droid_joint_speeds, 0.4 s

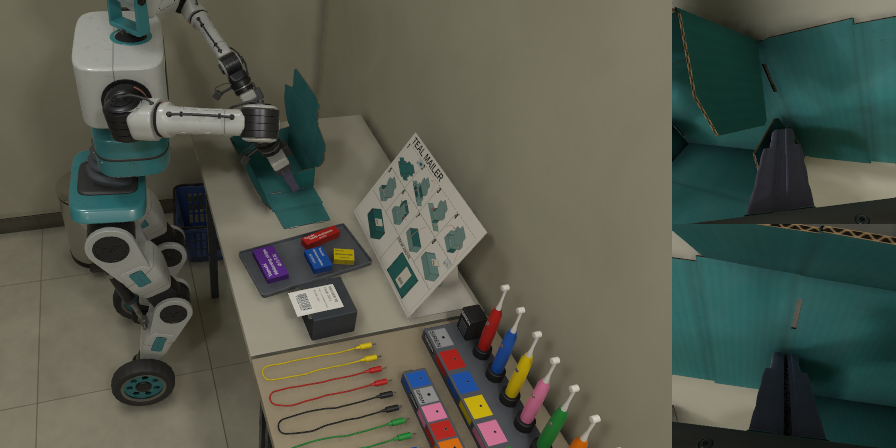R joints 99 23 -126 111 54 -55 96, 486 -81 819, 44 7 -89, -15 99 0, 2. L joints 87 62 -115 123 51 -35 81, 452 158 838, 43 -42 -80, 6 90 -44, 0. Torso joints 356. Base. Camera 138 -1569 1997, 24 72 -65, 97 -24 9

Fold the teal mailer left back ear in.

[-0.01, 0.00, 0.00, 0.00, -0.01, 0.00, 0.00, 1.00, -0.11, -0.46, 0.19, -0.19, -0.20, -0.28, 0.36, 1.00, 0.002, 0.000, 0.000, 0.000]
